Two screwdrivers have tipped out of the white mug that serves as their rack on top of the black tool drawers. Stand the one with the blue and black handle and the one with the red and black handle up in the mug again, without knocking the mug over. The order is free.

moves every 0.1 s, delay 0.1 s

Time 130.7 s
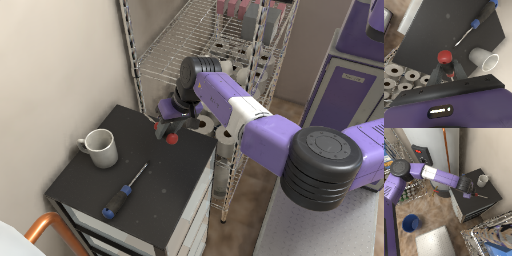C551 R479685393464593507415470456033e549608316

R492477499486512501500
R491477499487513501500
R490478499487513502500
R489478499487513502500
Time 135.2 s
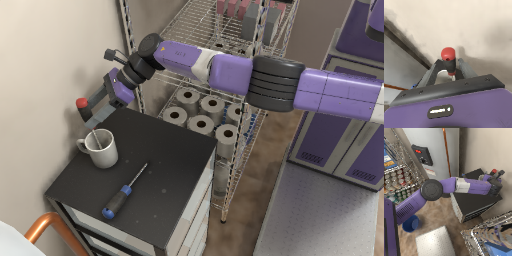C551 R425672395425557466464509593063e540611367

hold
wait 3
R502497500
hold
R501498500
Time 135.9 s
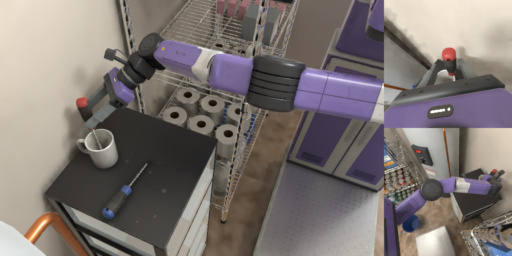C551 R426671396425557466464509593063e540611367

hold
R503497501
R513489505
R524481508500500499483
R528485500504497497500
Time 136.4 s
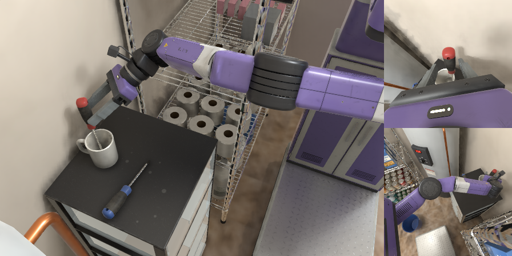C551 R429669397425557466464509593063e541608365

R526495487509493494500
R520504476512491491500
R515510471513491491500
R512514468513490491500
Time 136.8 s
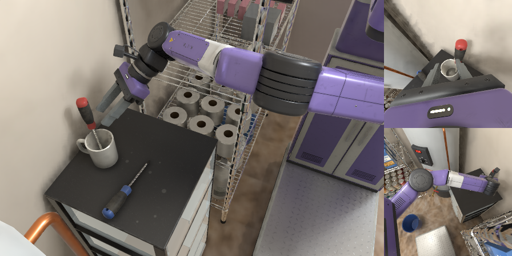C551 R438667392433566467457501590046e542600356

R511515468513490491500
R510515469513490491500
R510516470514491491500
R509517471514491491500
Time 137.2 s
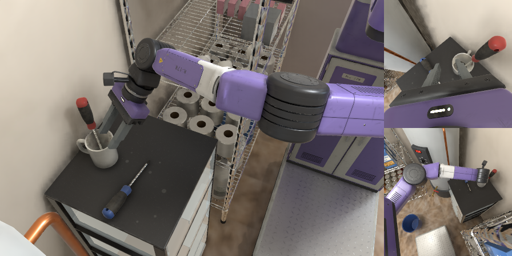C551 R443675377449582474442489581046e542602343

R508516471513491491500
R509517472513491491500
R508518472513490491500
R507519473513490492500
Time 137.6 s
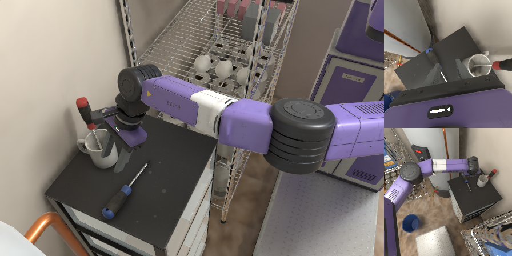C551 R446682366462591484431483570046e544607331

R507520475513491492500
R506522476513491491500
R505524479512491491500
R502524485510493494500
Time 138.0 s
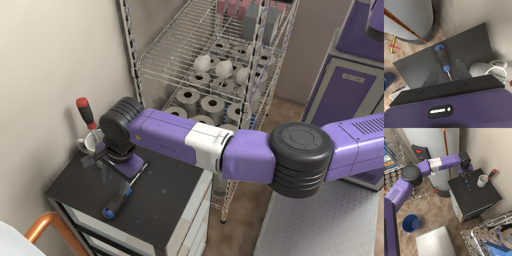C551 R449694353478598501418481553046e544616325

R501522491507495496500
R501513496504497497500
R501502500501499499500
hold
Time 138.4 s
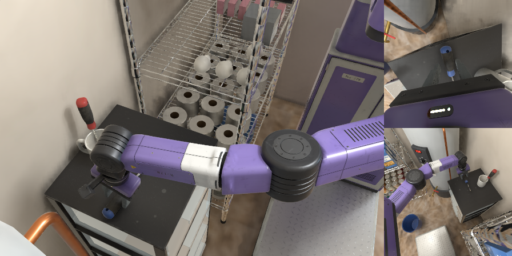C551 R449702349484598509413482546046e544625328

hold
R499508501500500501500
R497518502
R497519502
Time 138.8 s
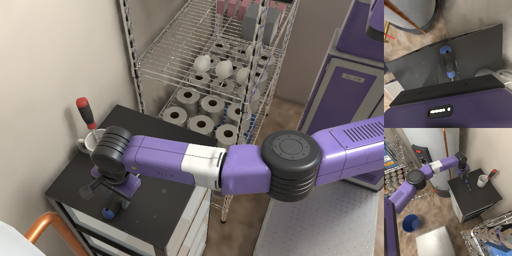C551 R449705350483598509413481546046e544626328

R498514502
R499506501
R501501500
hold
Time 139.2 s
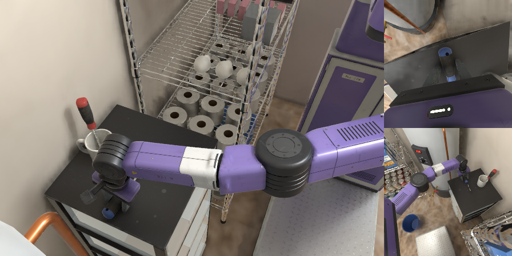C551 R447710350483598509413481546046e543630333

R501499500500500501460
R501499500500500501460
R501499500500500500460
R501499501500500500490
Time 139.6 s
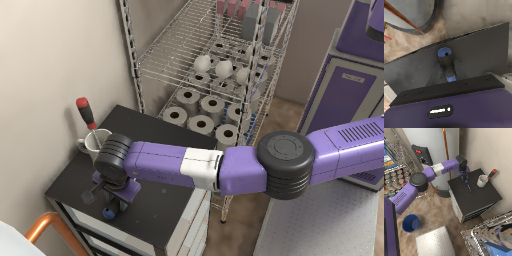C551 R447710350482598509413480546034e543630331

R501499501500500500490
R501499501500500500490
hold
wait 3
R500484500498500502500
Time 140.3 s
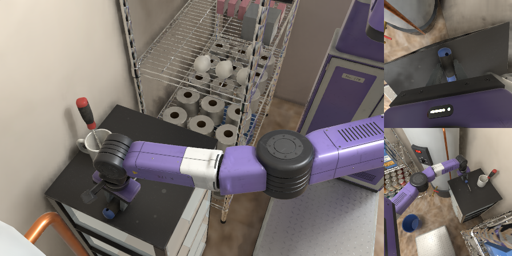C551 R447710350483598508413481546033e543630332

R499469500495501505500
R498462498490502508500
R498464499487503511500
R498465501486503512500
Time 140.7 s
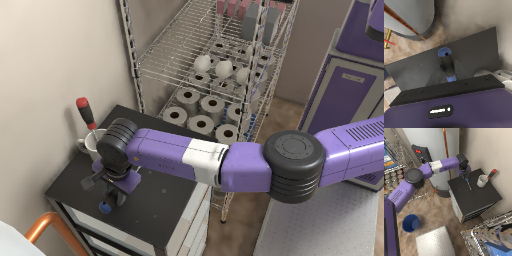C551 R447700350475597500416478549033e544622326

R497466501486503512500
R496465502486503512500
R496465503486503512500
R496465506486503512500
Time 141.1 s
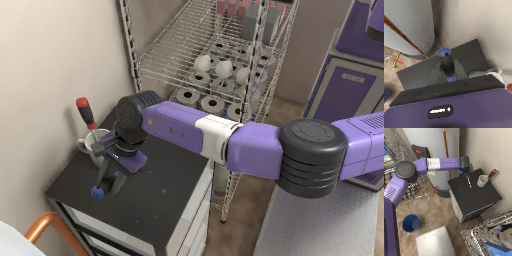C551 R445685351457588481423475558033e547608322

R496466507486502512500
R496466508486502512500
R496466510485503513500
R495467512485503513500e499493513
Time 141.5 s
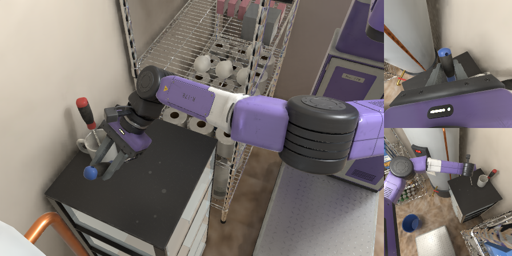C551 R443671353441573466430475567033e547597326

R495468514486503512500
R494468515486503512500e496497517
R494468518485503513500e494503517
R494472520485503513500e493506520
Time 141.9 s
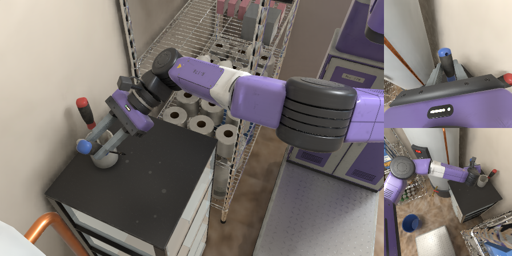C551 R440657359427551455438478575033e547594333

R494474522486503513500
R493476524486503513500
R493480526486503512500
R494487526488502510500
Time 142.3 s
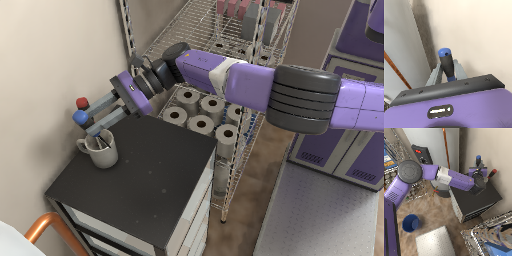C551 R436646369417525450446484582033e544596343

R495493523491501508500
R498497514495501505500
hold
hold
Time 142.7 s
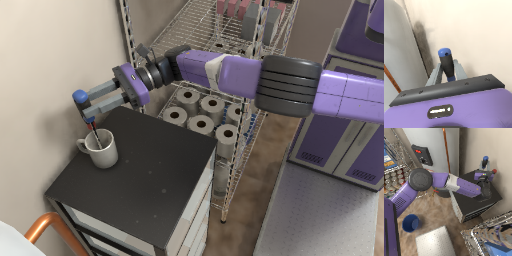C551 R434642378414508449449490585033e542600354

R501515500
R501532500
R501543500
R502544500
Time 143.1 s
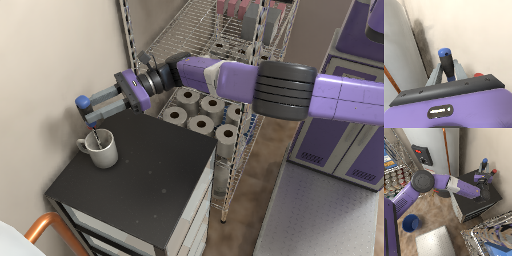C551 R434648379414508450449490585033e541605354

R502538500500501500500
R501527499
R502518500
R502511501
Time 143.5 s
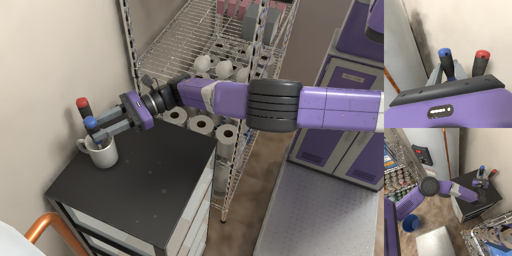C551 R434666378414508450450490586033e539616357

R501504500
R501502500
hold
hold
R501502500500500500529
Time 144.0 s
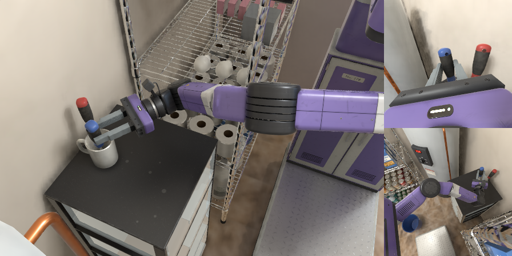C551 R434670378414508450450490586033e539618357

hold
hold
hold
hold
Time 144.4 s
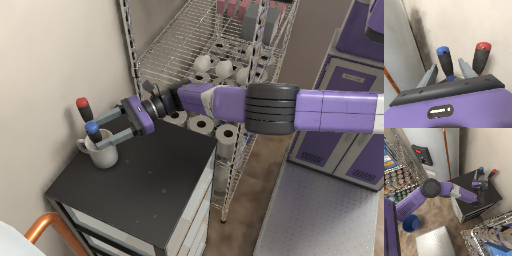C551 R434671378414508450450490586062e539619358

hold
R513497507
R524494513
R526485515
R523474512500499500505
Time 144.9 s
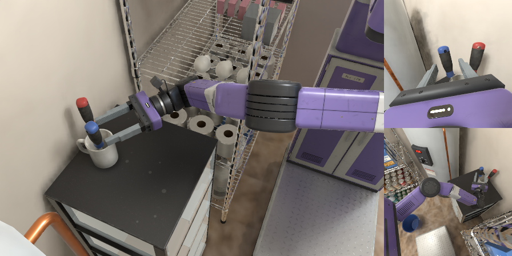C551 R440669382413508451450490586062e539617357

R515463507
R506457503500500500540
R502461500500500500540
R502469500499499500524
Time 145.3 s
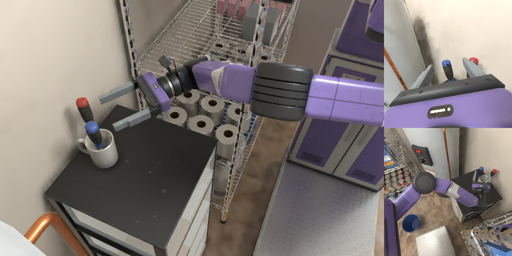C551 R445653385413508451450490586096e541606356

R502482500
R501493500
hold
hold
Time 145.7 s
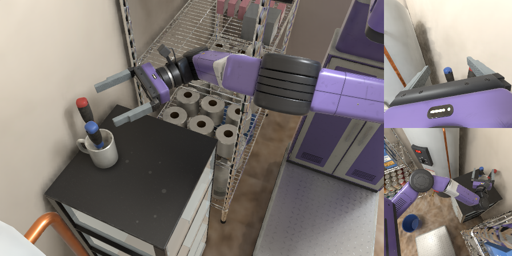C551 R445648385414508450449491586110e542600355

hold
hold
hold
hold
hold
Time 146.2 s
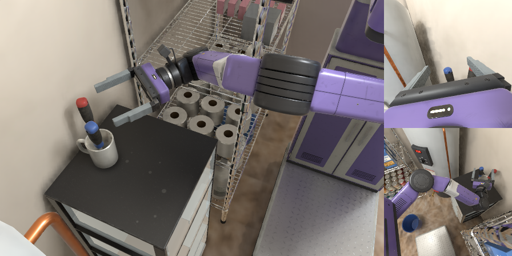C551 R445648385414508450449490586110e542601355

hold
hold
hold
hold
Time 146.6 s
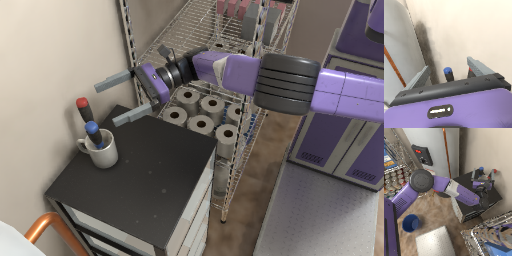C551 R445648385414508450449490586110e542601355

hold
hold
hold
hold
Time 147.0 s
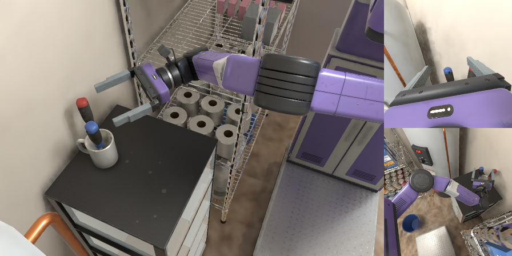C551 R445648385414508450449490586110e542601355

done
